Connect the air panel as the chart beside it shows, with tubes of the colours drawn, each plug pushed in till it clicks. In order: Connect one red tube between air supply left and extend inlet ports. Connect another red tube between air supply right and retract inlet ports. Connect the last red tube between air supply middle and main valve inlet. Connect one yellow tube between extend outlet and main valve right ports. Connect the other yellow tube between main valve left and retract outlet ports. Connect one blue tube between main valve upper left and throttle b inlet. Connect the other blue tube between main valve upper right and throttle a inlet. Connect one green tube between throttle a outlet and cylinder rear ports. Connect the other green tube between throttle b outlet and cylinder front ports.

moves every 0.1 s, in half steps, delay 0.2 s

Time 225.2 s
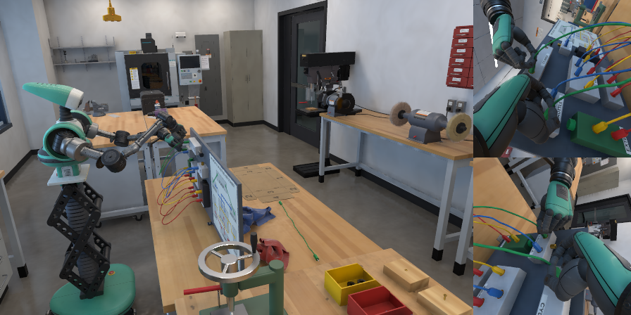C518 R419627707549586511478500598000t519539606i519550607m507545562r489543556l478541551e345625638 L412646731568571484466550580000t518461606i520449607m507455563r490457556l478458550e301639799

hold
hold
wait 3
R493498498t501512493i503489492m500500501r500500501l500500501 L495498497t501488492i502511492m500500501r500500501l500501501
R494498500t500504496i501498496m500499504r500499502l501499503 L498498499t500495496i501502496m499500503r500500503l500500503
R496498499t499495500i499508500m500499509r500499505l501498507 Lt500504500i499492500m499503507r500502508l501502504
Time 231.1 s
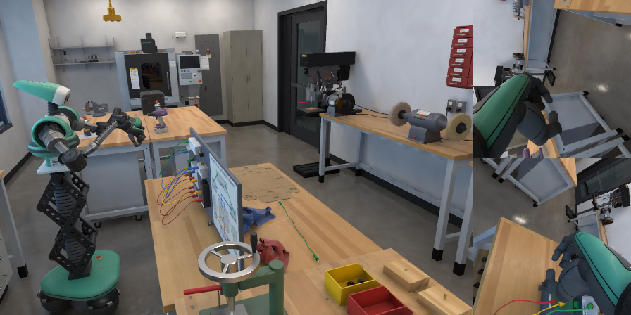C518 R346638742533594495513501599006t517532607i518563608m506543574r490540566l478539560e286631661 L314641847492579561401500487007t517468606i518437608m506456574r490460566l479460559e241637869

B500509489
B500514482
B500520476
B501525471
B501530466
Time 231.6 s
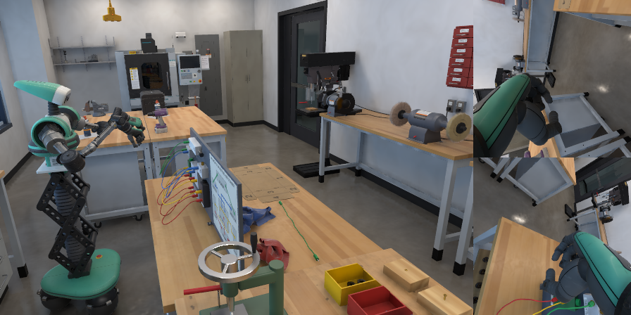C518 R345638739533594494517500599007t517532607i518563608m506543574r490540566l478539560e280631663 L317640846494579561400500491007t517468606i518437608m506456574r490460566l479460559e244637873

B501534460
B501538454
B502542449
B503546445
B503549441
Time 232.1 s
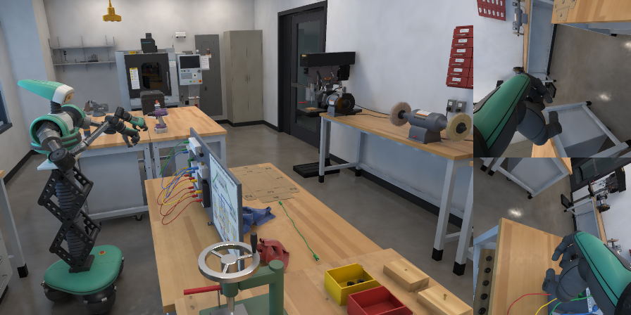C518 R337638739532594490530500595007t517532607i518563608m506543574r490540566l478539560e261631672 L323640848503579561400500504007t517468606i518437608m506456574r490460566l479460559e256637885

B503552436
B503556432
B504559429
B504561427
B504563424
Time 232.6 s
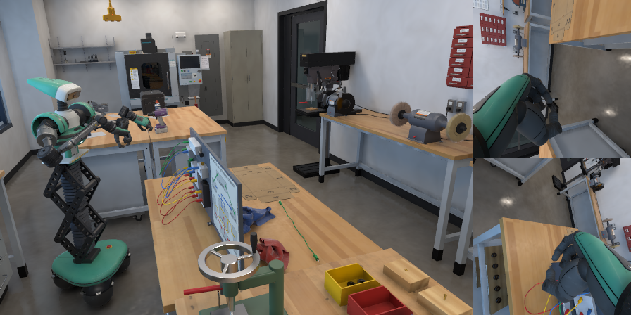C518 R324638738529594483550500587007t517532607i518563608m506543574r490540566l478539560e235631690 L334640848516579559403500526007t517468606i518437608m506456574r490460566l479460559e278637899

B504565422
B505567420
B506568419
B506568417
B505568417
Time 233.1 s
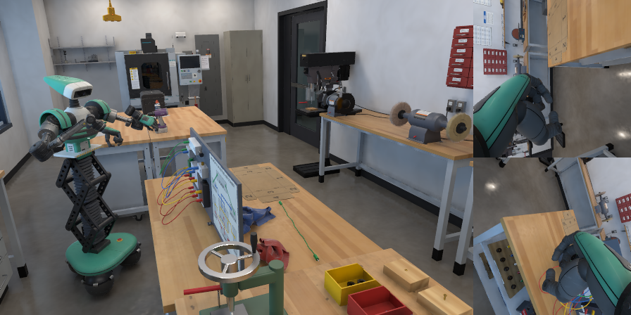C518 R308638742523594476571500570007t517532607i518563608m506543574r490540566l478539560e210631720 L348640845531579553414500551007t517468606i518437608m506456574r490460566l479460559e308637909

B505568417
B505568418
B505568419
B504566421
B504565422
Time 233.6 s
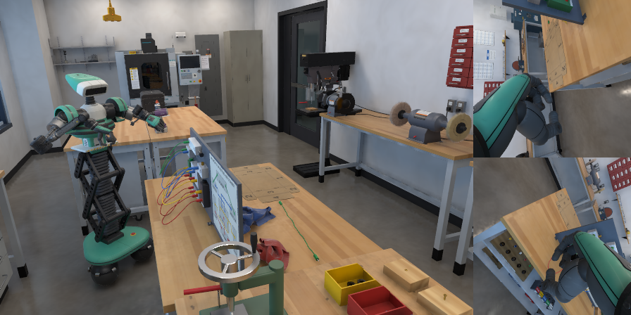C518 R294638750516594470588500547007t517532607i518563608m506543574r490540566l478539560e193631757 L361640837545579542432500573007t517468606i518437608m506456574r490460566l479460559e341637910

B505563424
B505561427
B504558430
B503555433
B503552437
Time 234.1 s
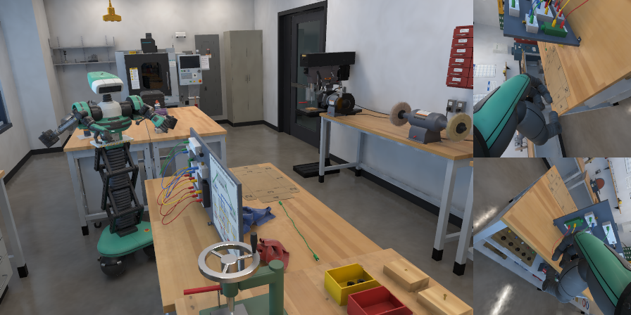C518 R284638761507594467598500522007t517532607i518563608m506543574r490540566l478539560e187631794 L371640828554579528454500589007t517468606i518437608m506456574r490460566l479460559e370637903

B503549442
B502545446
B501541450
B501537455
B501533461
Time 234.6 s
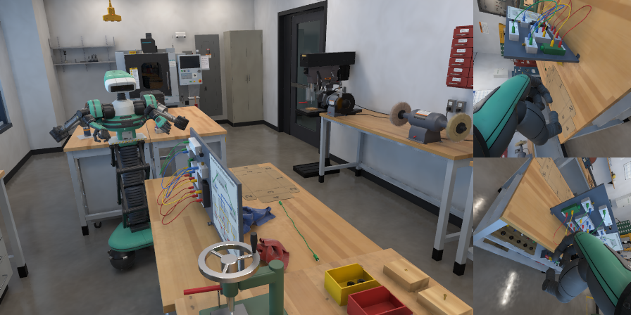C518 R277638771500594466600500501007t517532607i518563608m506543574r490540566l478539560e190631822 L377641818559579516473500596007t517468606i518437608m506456574r490460566l479460559e390637893

B501528467
B501523472
B501518478
B500514483
B500509490
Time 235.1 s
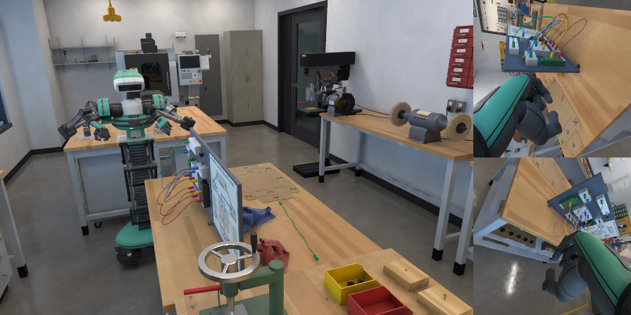C518 R275638778496594467599500488007t517532607i518563608m506543574r490540566l478539560e194631838 L379641812561579509485500599007t517468606i518437608m506456574r490460566l479460559e401637885

hold
B500502499
B500505500
B500510500
B500514500
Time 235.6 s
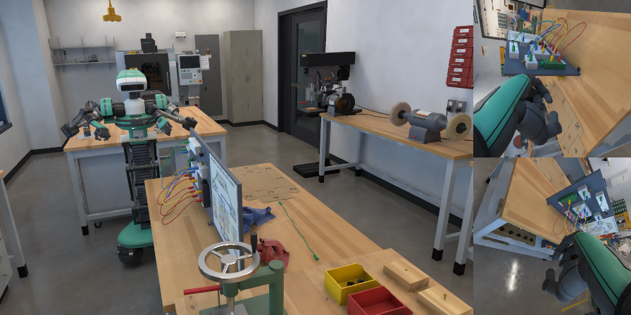C518 R274638779495594467599500486007t517532607i518563608m506543574r490540566l478539560e195631841 L379640811561579507488500599007t517468606i518437608m506456574r490460566l479460559e403637884

B500518500
B500523500
B500527500
B500530500
B500534500
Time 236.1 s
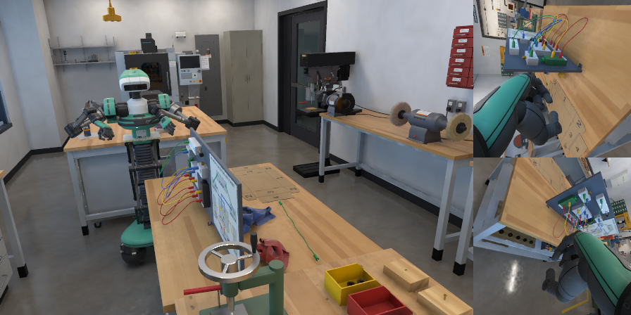C518 R282638782495594467599500486007t517532607i518563608m506543574r490540566l478539560e204631843 L388640813561579507488500599007t517468606i518437608m506456574r490460566l479460559e413637887

B500538500
B500541500
B500544500
B500548500
B500551500
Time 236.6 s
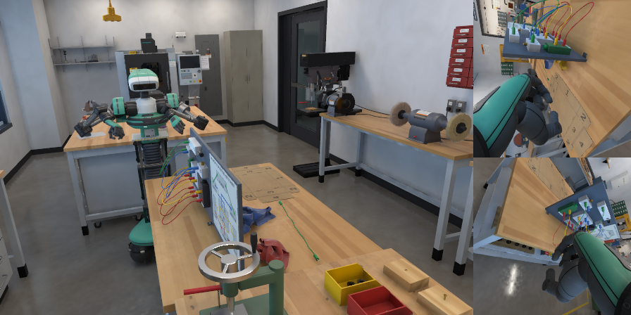C518 R300638787495594467599500486007t517532607i518563608m506543574r490540566l478539560e223631849 L405640819561579507488500599007t517468606i518437608m506456574r490460566l479460559e431637892

B500554501
B500557501
B500559500
B500561500
B500563500
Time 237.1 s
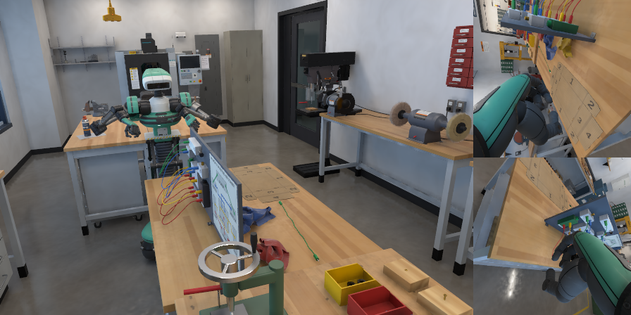C518 R326638795495594467599500486007t517532607i518563608m506543574r490540566l478539560e249631857 L431640827561579508488500599007t517468606i518437608m506456574r490460566l479460559e457637901

B500565500
B500567500
B500568500
B500569501
B500569500
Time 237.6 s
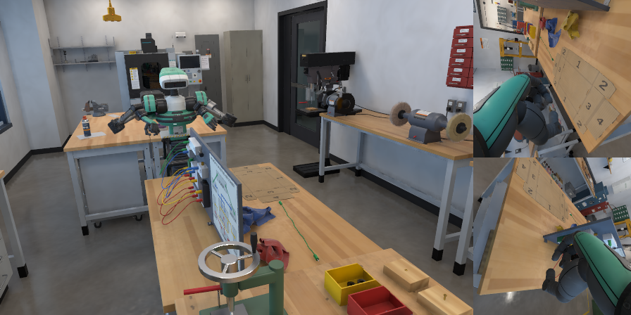C518 R357638805495594467599500486007t517532607i518563608m506543574r490540566l478539560e280631867 L462640836561579508488500599007t517468606i518437608m506456574r490460566l479460559e489637910

B500570500
B500571500
B500571501
B500571501
B500570500
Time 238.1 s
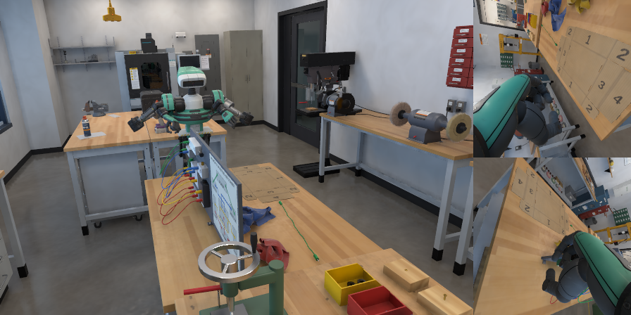C518 R394638816495594467599500486007t517532607i518563608m506543574r490540566l478539560e314631877 L499640848561579508487500599007t517468606i518437608m506456574r490460566l479460559e523637921

B500569500
B500568500
B500567500
B500565500
B500563500
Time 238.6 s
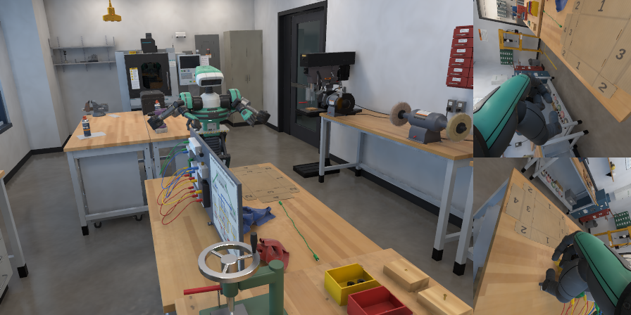C518 R424638825495594467599500486007t517532607i518563608m506543574r490540566l478539560e347631887 L529641857561579508487500599007t517468606i518437608m506456574r490460566l479460559e556637931

B500562500
B500560500
B500557500
B500554501
B500551500
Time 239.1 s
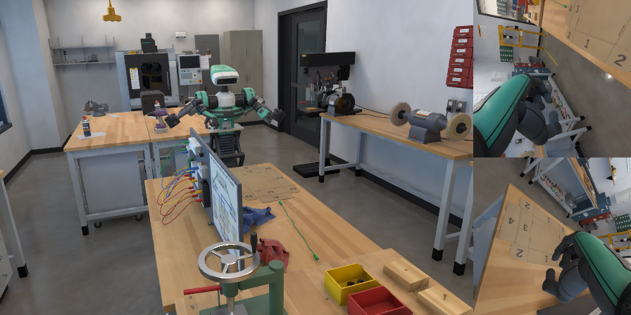C518 R454638835495594467599500486006t517532607i518563608m506543574r490540566l478539560e377631896 L559641866561579508487500599007t517468606i518437608m506456574r490460566l479460559e585637940

B500549500
B500545500
B500542501
B500538500
B500535500
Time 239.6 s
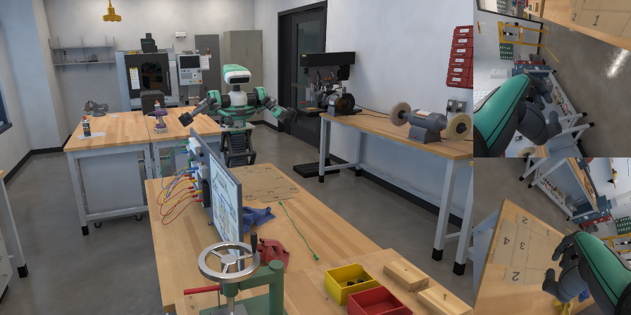C518 R478638842495594467599500486006t517532607i518563608m506543574r490540566l478539560e400631903 L583641874561579508487500599007t517468606i518437608m506456574r490460566l479460559e608637948

B500531500
B500527500
B500523500
B500519500
B500515500
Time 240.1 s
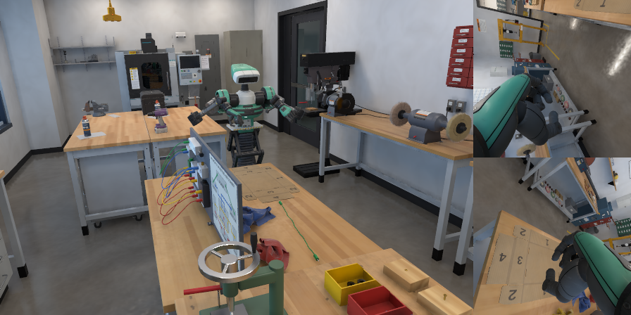C518 R493638847495594467599500486007t517532607i518563608m506543574r490540566l478539560e414631908 L598641879561579508487500599007t517468606i518437608m506456574r490460566l479460559e622637952

B500511500
B500507500
hold
B500503497
B500507492
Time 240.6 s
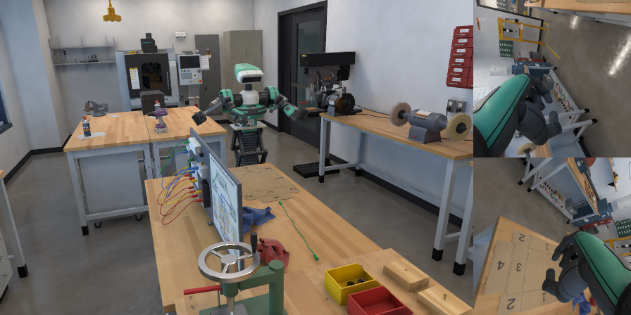C518 R499638849495594467599500486006t517532607i518563608m506543574r490540566l478539560e419631909 L604641881561579508487500599007t517468606i518437608m506456574r490460566l479460559e627637954

B500513485
B500518479
B500522473
B501527468
B501532463
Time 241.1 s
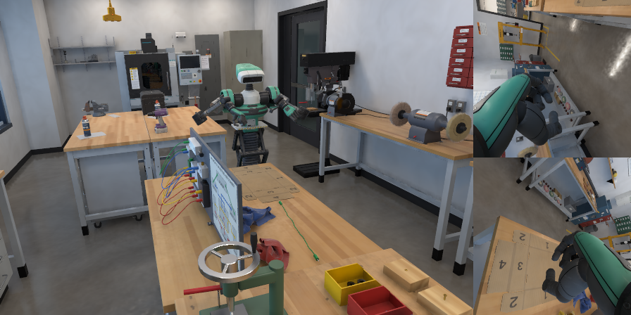C518 R498638851494594467598500482007t517532607i518563608m506543574r490540566l478539560e422631917 L604640878561579505492500600007t517468606i518437608m506456574r490460566l479460559e632637950

B501536458
B501540453
B502544448
B503548443
B503552439
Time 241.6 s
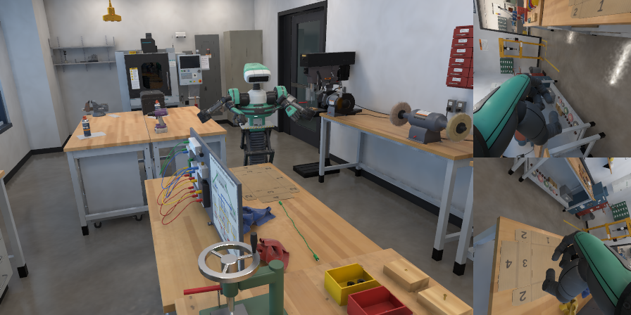C518 R497638859489594468595500468007t517532607i518563608m506543574r490540566l478539560e431631936 L606640871561579496506500600007t517468606i518437608m506456574r490460566l479460559e644637937

B503555436
B504558432
B504560429
B504562426
B504564424
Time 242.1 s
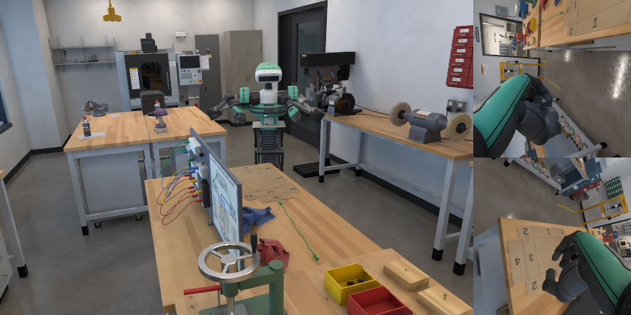C518 R497638872483594471585500448007t517532607i518563608m506543574r490540566l478539560e451631962 L606640860559579483528500596007t517468606i518437608m506456574r490460566l479460559e658637915

B505566422
B505568421
B505569420
B505569419
B505569418
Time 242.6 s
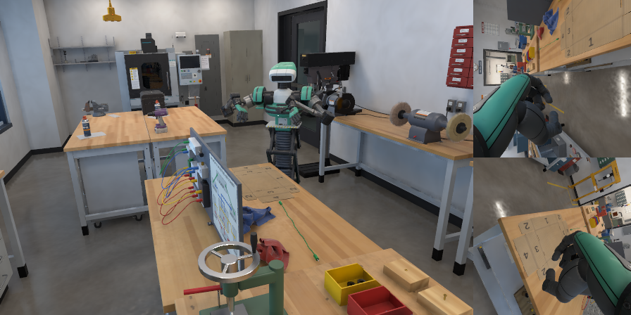C518 R502638887476594477568500427007t517532607i518563608m506543574r490540566l478539560e482631987 L604640846552579468553500585007t517468606i518437608m506456574r490460566l479460559e669637885

B505568419
B505568420
B505567421
B505567422
B505565424
